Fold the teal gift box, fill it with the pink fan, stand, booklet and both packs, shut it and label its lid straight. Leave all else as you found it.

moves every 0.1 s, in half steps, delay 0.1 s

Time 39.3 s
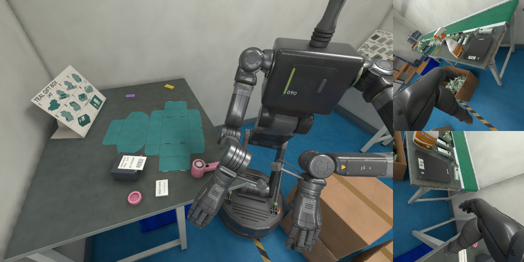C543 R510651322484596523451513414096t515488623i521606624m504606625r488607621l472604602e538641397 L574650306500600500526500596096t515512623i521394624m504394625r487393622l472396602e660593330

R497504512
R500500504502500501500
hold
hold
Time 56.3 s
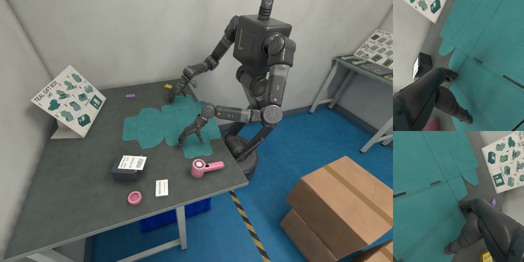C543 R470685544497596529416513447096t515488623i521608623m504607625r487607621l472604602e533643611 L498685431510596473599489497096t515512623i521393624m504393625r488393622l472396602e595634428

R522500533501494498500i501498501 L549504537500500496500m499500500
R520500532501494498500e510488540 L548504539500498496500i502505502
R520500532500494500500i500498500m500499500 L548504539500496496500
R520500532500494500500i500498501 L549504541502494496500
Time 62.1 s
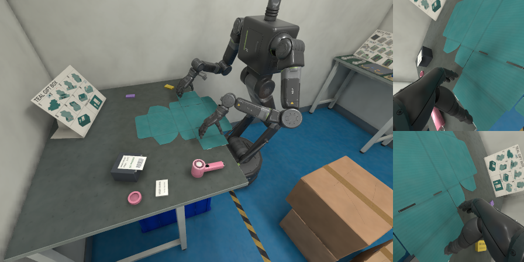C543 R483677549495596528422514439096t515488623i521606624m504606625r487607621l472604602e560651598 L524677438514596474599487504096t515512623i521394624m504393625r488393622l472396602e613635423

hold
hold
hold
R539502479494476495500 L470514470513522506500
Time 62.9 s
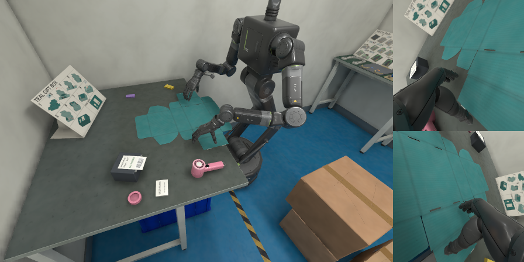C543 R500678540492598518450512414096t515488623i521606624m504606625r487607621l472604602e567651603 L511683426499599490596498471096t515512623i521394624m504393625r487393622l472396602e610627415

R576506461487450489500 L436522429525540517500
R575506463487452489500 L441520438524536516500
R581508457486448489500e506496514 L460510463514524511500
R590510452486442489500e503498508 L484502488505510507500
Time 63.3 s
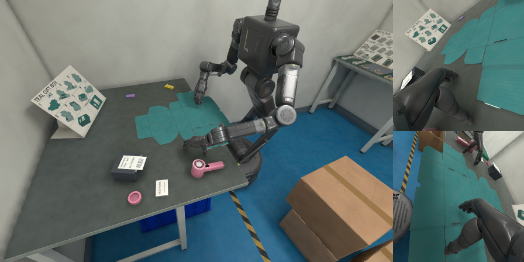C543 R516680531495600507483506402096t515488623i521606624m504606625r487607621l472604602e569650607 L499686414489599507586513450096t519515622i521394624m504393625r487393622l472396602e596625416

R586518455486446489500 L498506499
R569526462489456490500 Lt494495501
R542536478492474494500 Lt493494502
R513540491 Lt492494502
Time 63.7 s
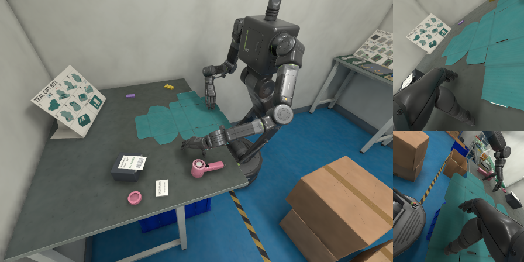C543 R531685523499600499514499401096t515488623i521606624m504606625r487607621l472604602e569650608 L499686414489599507585513449096t519516622i521394624m504393625r488393622l472396602e595626416

R500544500 Lt492493502
R497542501501500498500 Lt491492502
R499532502 Lt491492502
Lt491492502
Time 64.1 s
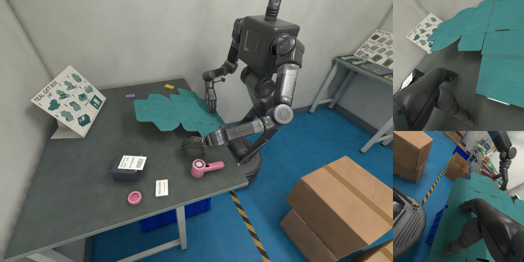C543 R532692523500600497515497401096t515488623i521606624m504606625r487608621l472604602e571650609 L499686414489599507585513450096t517515622i521394624m504393625r488393622l472396602e595626416

R496506498 Lt492492502
Rr500498501 Lt492491502
hold
Lt500498501
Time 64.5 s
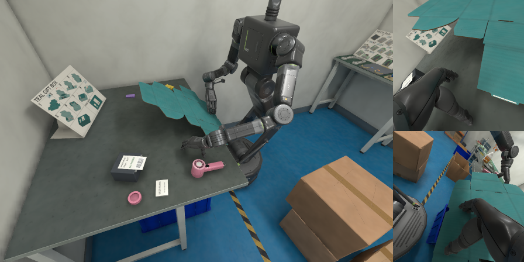C543 R532693523500600497515497401096t515488623i521606624m504606625r489607621l472604602e571650608 L499686414489599507585513450096t515513623i521394624m504393625r488393622l472396602e595626416

Lt517488503i500493497m500496500r500499500
Rr498499501 L498506499t548460497i502480489m500483496r499491497l499498499
Lt560428480i504472482m500469489r498484494l495492495
R496502503 Lt544405460i505467473m501462480r496470483l491486489
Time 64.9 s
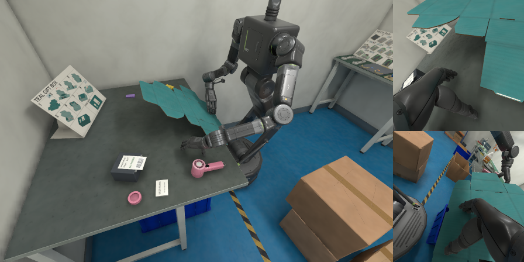C543 R532693523500600497515497401096t515488623i521606624m504606625r489606622l472604602e571650608 L499687414489599507585513449090t560482621i523379617m504376622r487385619l470393601e595625416

Rr498500500 Lt497415454i504479481m501476486l490485486
R496500503502500501500 Lm501488490r497485488l493490490
Rr497500500 Lm500493493r499494494
Rr497500500 Lt490493497r499495494l498497496
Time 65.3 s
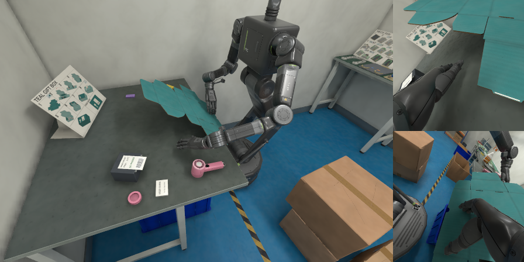C543 R532693523500600497516497401096t515488623i521606624m504606625r488607622l472604602e571650609 L499687414488599507585514449029t560399576i526360602m505350605r483360603l461379589e595626416

Lr499495494l499498497
Ll499498497
Rr497500499 L494510508502500501500t499499499r500498498
L483540530502502505500
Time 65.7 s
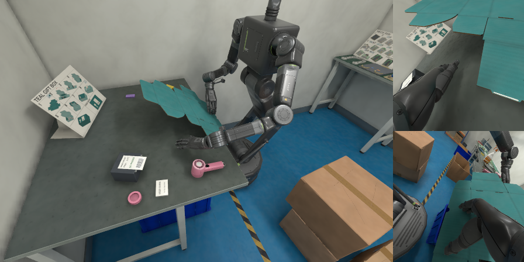C543 R532693523500600498516498401096t515488623i521606624m504606625r488607622l472604602e571650609 L499688414488599508585514449028t556396575i526360602m504346602r482355597l460379588e595626417

L472560553505504509500t501500499
L461550572508506511500
Rr497499501 L451528579509508513500t500500501
L446514580507508512500t499500500
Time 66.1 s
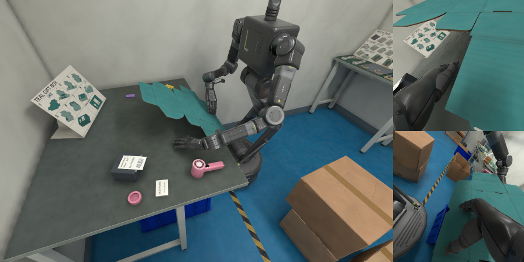C543 R532693523500600498516498401096t515488623i521606624m504606625r488607621l472604602e571650609 L491697427481597513581523447028t557396574i526360602m504346602r482355597l460379588e588633426

Rr497499501 L448512581506508510500
L448508581505506509500t498499500
R495494502 L455504570504504506500t499499500
R495478502 L474502541
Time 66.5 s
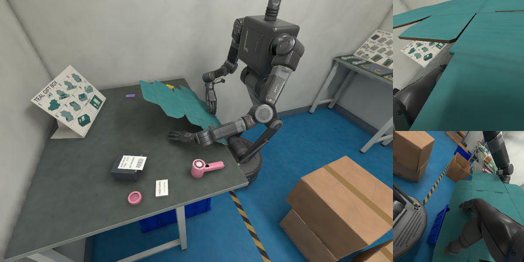C543 R532692523500600498516498401096t515488623i521606624m504606625r487607621l472604602e571650609 L481699443476595518577530444028t556396574i526360602m504346602r482355597l460379588e580635435

R491458500e493502492 Lt498500500
R477438498502504501500 L500500500499500502500t499500500
R452434493500506500500r500500501
R415450488501508498500r502501500 Lt501500500
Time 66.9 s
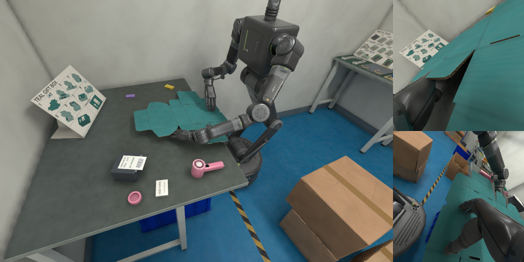C543 R527682522499600498514498401096t515488623i521606624m504606625r485606622l472604602e566650606 L480700445475595518577531444027t554396574i527360602m504346602r482355597l460379588e579636436

R393476486501508498500 Lt501500500
R397498488500508500500 Ll500498497
R422514491500506500500r501500500e459498469
R461530497
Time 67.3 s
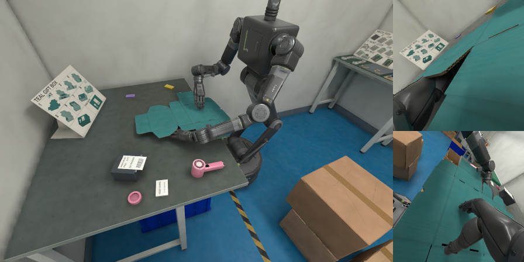C543 R507681520501600498509498400096t515488623i521606624m504606625r487607622l472604602e553649599 L479700445475595518577531444028t556396574i527360602m504346602r482355597l460379588e579636436

R491538500
R504542502
R504540502
R505530503
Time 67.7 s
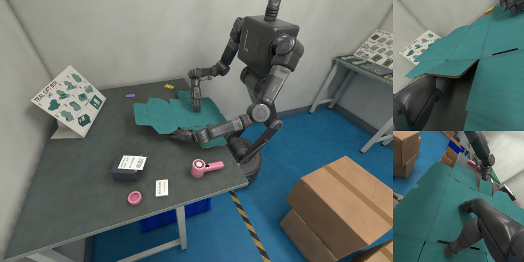C543 R505686519500600496509496400096t515488623i521606624m504606624r488607622l472604602e553650599 L480700445475595518577530444028t555396575i527360602m504347602r482355597l461379588e579636436

Li500497496
R505522504m501501502
R504522506505500498500
Lt501500499
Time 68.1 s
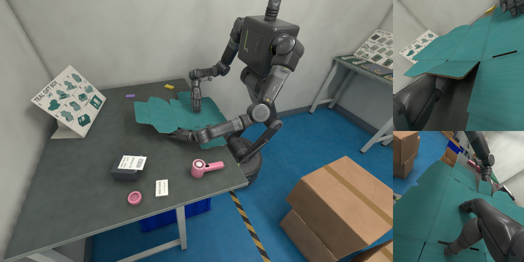C543 R505687519499600496508496400096t515487622i521606624m504605624r488607622l472604602e554650599 L480700445475595518577531444028t555396575i526360601m504347602r482355597l461379588e579636436

hold
Rt500502501 Lt501500498
Rm500502502
Lt501499498
Lt503500498
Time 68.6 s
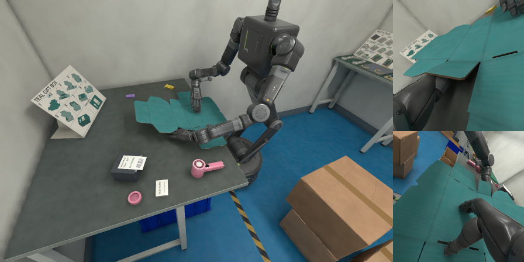C543 R505687519499600496508496400096t515487623i521606624m504605625r488607622l472604602e554650599 L480700445475595517577531444028t554397575i526360601m504347602r482355597l461379588e579636436

Rm500503501 L499494502
Rt499502500 L492480503499506497500t501499498
L485460504498514495500t500499498
L491446509498520495500
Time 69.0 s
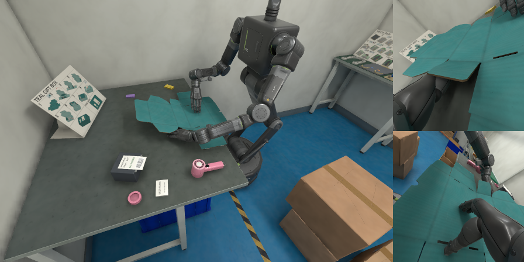C543 R505686519499600495508495400096t516488623i521606624m503605626r488607622l472604602e554650599 L479698445476596517576529442028t556397575i526360601m504347602r482355597l461379588e577634435

Rm501503501 L509446513499520497500t501498497
Rt499503501 L529454518501520498500t501498497
Rt499504501m502504501 L541462520501518498500
Rt499505501 L550474522500512500500t504500497
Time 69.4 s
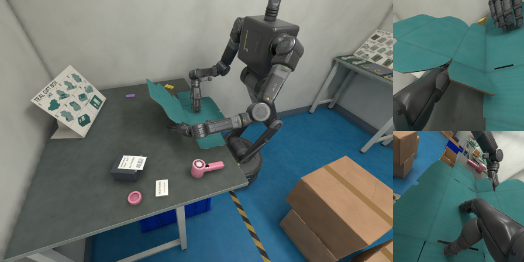C543 R505687519499600496508496400096t516487622i521606624m504606626r488607622l472604602e554650599 L482689447480596520568528432027t553395574i526360601m504346602r482355597l461379588e580632430

Rm501504500 L554484522500506500500t503500497e555504473
Rt499505501 L525496512t504501498e525500485
L482506496t507502500
Rt499505501 L451518486501494498500t505502500
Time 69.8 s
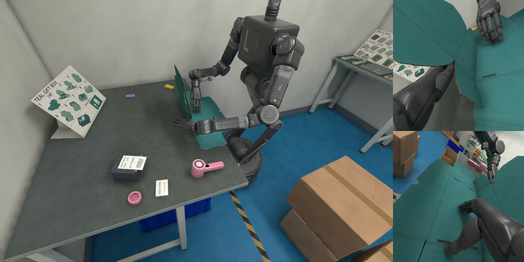C543 R505687520499600497508497400096t515489623i521606624m504607626r488607622l472604602e554650599 L488686450481596521565528429026t553394572i526360601m504346602r482355597l461379588e584632428

L447530481498486499500t504502501
L456540481498482499500t504502501
Rt500505501m500501500 L468546484498482499500t503502502
L481546484497484501500t502502502
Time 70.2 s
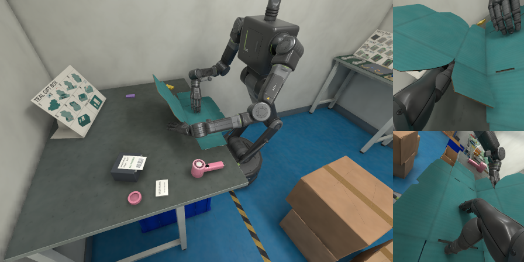C543 R505687520499600497508497400096t515489623i521606624m505608625r488607622l472604602e554650599 L479691446480596519571528436028t558396573i526360601m504346602r482355597l461379588e575632434

L493544481497488501500
R506520501 L519530465500496500500t500500501
Rm500500501 L547512445500504500500t501500500
L564500431497510501500t498499500
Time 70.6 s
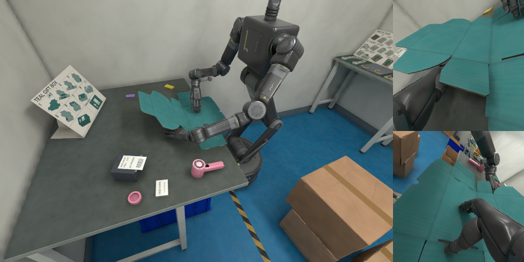C543 R505687520499600497508498400096t515490623i521606624m504608625r488607622l472604602e553650599 L479698441479596518575528440029t559398575i526360601m504346602r482355597l461379588e576632434

Rm499499501 L571496430498512499500t499499500
L567492448499516497500
L566486469497520496500
Rm500499501 L555472496495520496500
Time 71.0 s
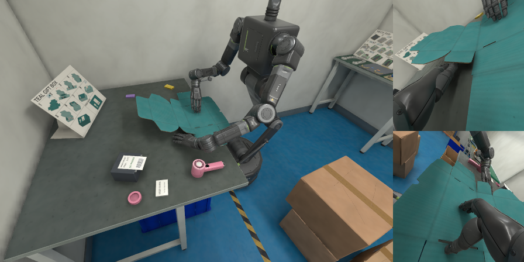C543 R505687520499600497508497400096t515489623i521606624m504608625r488607622l472604602e553650599 L494697429481596519568527432029t557397575i526360601m504346602r482355597l461379588e585632427

L547456509497516496500t499499500
L533450525499512497500t498499499e546488469
Rm500498501 L520450536498510499500
Rt501505501 L508456553493510501500t497499500
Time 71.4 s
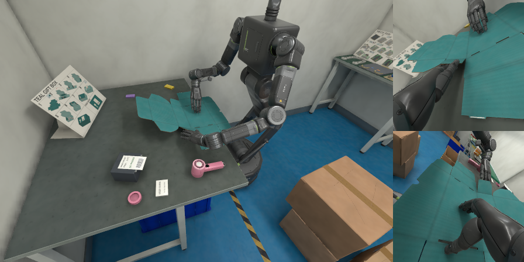C543 R505687520499600497508497400096t515489623i521606624m504607625r488607622l472604602e553650599 L503689431485597518562523425028t557396574i525360602m504346602r482355597l461379588e595630420

L499462562486514502500t494498500i502496495
Rt501505501m500498502 L488476567476518504500t498499500i502495494
L474490567470520508500t502501500i501496496
L462508560468520507500m503499499
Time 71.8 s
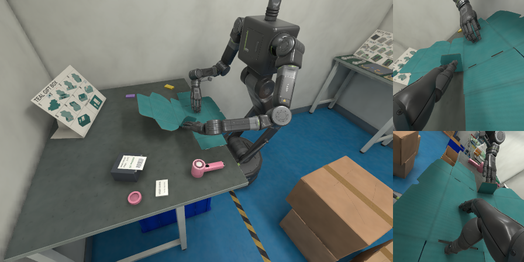C543 R505687519499600497508497400096t515489623i521606624m504607625r488607622l472604602e553650599 L502683443484598507553515417027t553395574i527359600m503347603r482355597l460379587e595629420

L453520546468520507500i500498497
L481508507490506502500
Rm501497501 L528486465520486494500
L579478429535474492500
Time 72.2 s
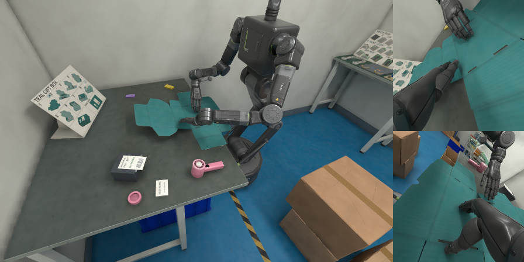C543 R505687520499600497508497400096t515490623i521606624m504607625r488607622l472604602e553650599 L497684449481598495546505411030t555396574i527356596m505346602r482355597l460378587e592629421

L609488417530474492500l499497496
L625498416523474493500i500501501m499500500
L629502420519476493500l500498498
L633510449512480494500l500499498
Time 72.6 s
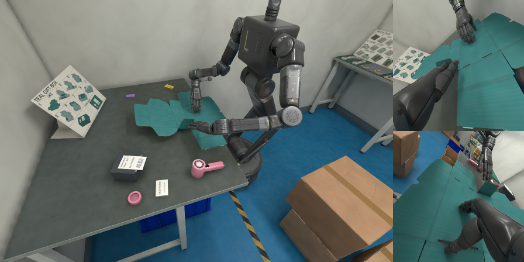C543 R505687519499600497508497400096t515489623i521606624m504607625r488607622l472604602e553650599 L519682434485598512562519424030t556396574i527357597m505346602r482355597l460377585e616625413

Rm500497501 L642518482506484496500l500498498e636440481
L644524509503488499500l500500499
Rm500496501 L639526520501490498500l500501501e614426495
L632526526501490498500e598428503
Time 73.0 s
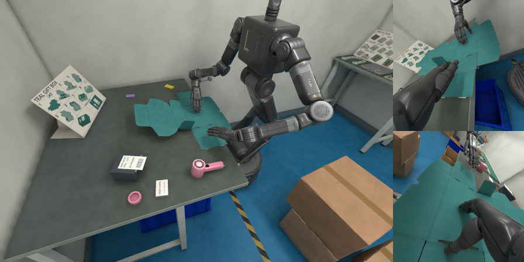C543 R505687519499600497508497400096t515489623i521606624m504607625r488607622l472604602e553650599 L547686431484598514570521432030t556396574i527357597m504346602r482355597l460376584e642612411

Rm501496502 L625526527501490498500
Rt502505501 L611522522501492498500
L567514512
hold
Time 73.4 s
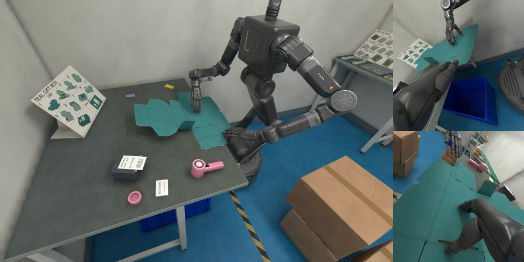C543 R505687519499600497508497400096t515489623i521606624m504607625r488607622l472604602e553650599 L572690436484598514574521437030t556396574i527357597m504346602r482355597l460377585e658604416

L496500500
hold
Rt502505501 L497498501498500499500
hold
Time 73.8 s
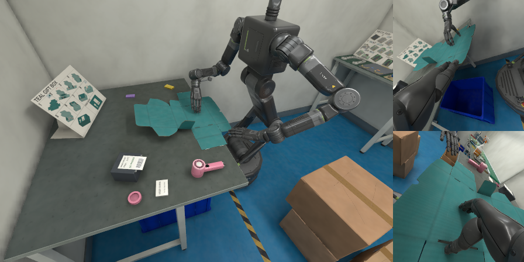C543 R505687519499600497508497400096t515489623i521606624m504607625r488607622l472604602e553650599 L572691436484598514574521436030t556396574i527357597m504346602r482355597l460377585e657604416

Rm501495501
hold
hold
hold
Rm501495502 L497500501
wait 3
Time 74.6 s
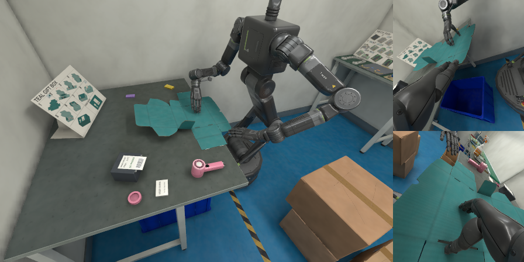C543 R505687519499600497508497400096t515489623i521606624m504607625r488607622l472604602e553650599 L573691436484598513574521436030t556396574i527357597m504346602r482355597l460377585e657603416

hold
hold
hold
hold
Rm501494502
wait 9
L498542504
L497580507
L487588523
L475566534e473560525
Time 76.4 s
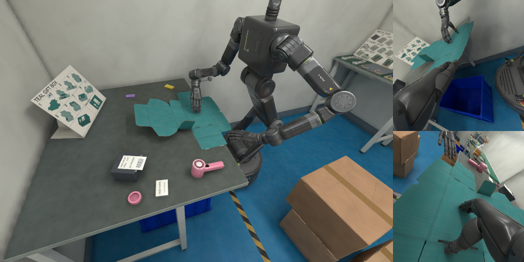C543 R505687519499600497508497400096t515489623i521606624m504607625r488607622l472604602e553650599 L572701437484598513574521436030t556396574i527357597m504346602r482355597l460377585e655614421

L459536549e469540509
L449506555e469522496
L459476544e481498484
L478454523e494474475
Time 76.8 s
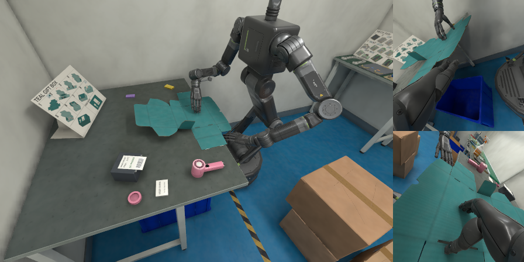C543 R505687519499600497508497400096t515489623i521606624m504607625r488607622l472604602e553650599 L564707446484598513574520436030t556396574i527357597m504346602r482355597l460377585e649619421

L490446506e501460470
L488444503502496501500i500499499
L479446507500492500500
Rm501494501 L469448514500488500500
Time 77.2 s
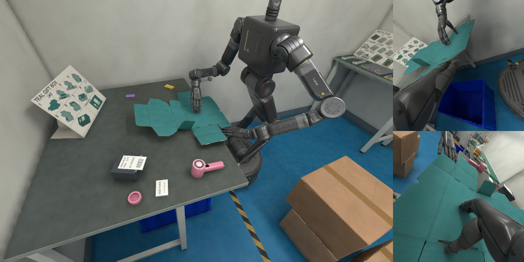C543 R505687519499600497508497400096t516489623i521606624m504607625r488607622l472604602e553650599 L562697448484598513575520438030t556396574i527357597m504346602r484357599l460378586e649611414

L467454526500484500500
L472460540502478501500r497497496e502498501
Rt500505501 L477464553504476502500
Rm503494502 L481470558502476501500i501498498r497496495
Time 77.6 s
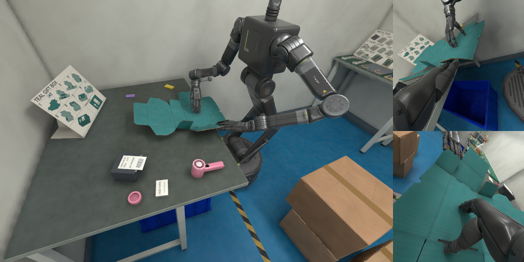C543 R505687519499600497508497400096t517490623i521606624m502606625r488607622l472604602e553650598 L557689453483598511582520447029t556396574i526358598m505346602r483358600l460377585e649611414

Rt499505501m503494502 L487480558500476500500i501498497
Rm504494502 L491486556500478500500r500496496
L490492557500482500500r501496496
L490498557498486499500r502496496
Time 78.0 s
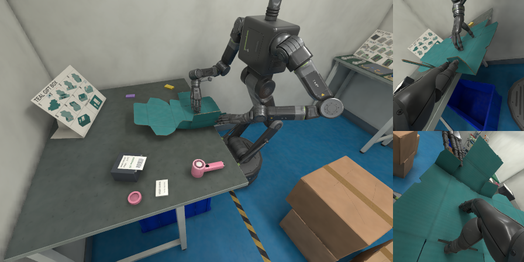C543 R505687519499600497508497400096t516490623i521606624m503606625r488607622l472604602e553650598 L555685465481598509590521461030t556396574i526357596m504346602r479356598l460377585e658625434

Rt499505501m504494501 L507506550498490499500i501499499r503497496
L528512542498494499500i502499499r504496495
L539520539498496499500i502500500r505498498
Rt498505501 L537528538i502500501r505499498
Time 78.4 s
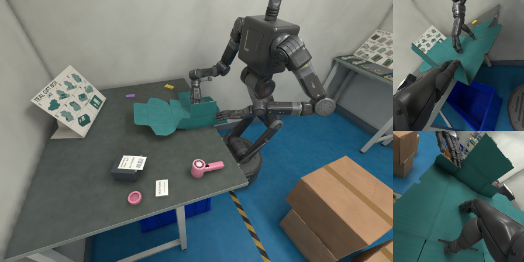C543 R505687519499600497507497400096t516490623i521606624m504606625r488607622l472604602e553650598 L558686474480598507592521468031t556396574i527355594m505346602r479353594l460377585e664629448

Rm503494502 L523540540498500499500r505499499
L515544538500500500500i501502502r500502502
L535530533505500509500i501501501r499503504
L566512529506498520500r498504504
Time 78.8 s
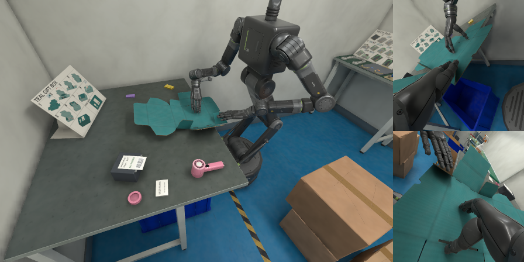C543 R505687519499600497507497400096t516490623i521606624m505606625r488607622l472604602e553650598 L563693481479597507593522469031t556396574i527355595m504346602r484352594l460377585e668628455

L573496533509498531500i500501502
Rm502495502 L554486544513498542500
L509476555516496550500i499502502
L474470559518496551500i499499499e477526489
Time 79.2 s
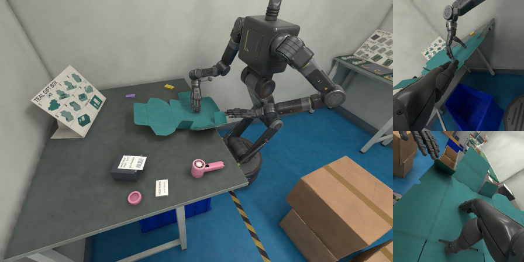C543 R505687519499600497507497400096t515490623i521606624m505606625r488607622l472604602e553650598 L575692489456589514585546473030t556396574i528356597m504346601r482355597l460377585e675618451

L468476543512498535500i499499498e475530492
L486492515505500513500i499500500e487512494
Li500501501
Rm501496501
